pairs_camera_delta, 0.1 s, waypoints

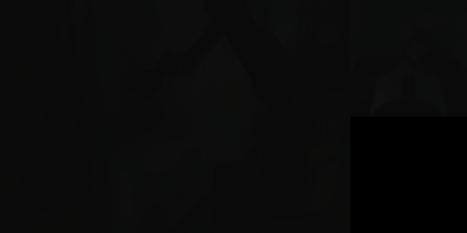R -151 -121 1266, -62 47 63, -54 -84 10, 31, tips 0 -26 119, 23 13 120, -23 13 121. Camera 1453, -1 -94 -33

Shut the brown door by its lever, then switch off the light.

position x=+26 y=-3 z=-11 rotation rx=+0.6 ry=-0.3 rz=+0.9 grip=+15 thumb thumb_x=+0 thumb_y=-9 thumb_z=+0 index index_x=+8 index_y=+4 index_z=-1 middle middle_x=-7 middle_y=+4 middle_z=-2
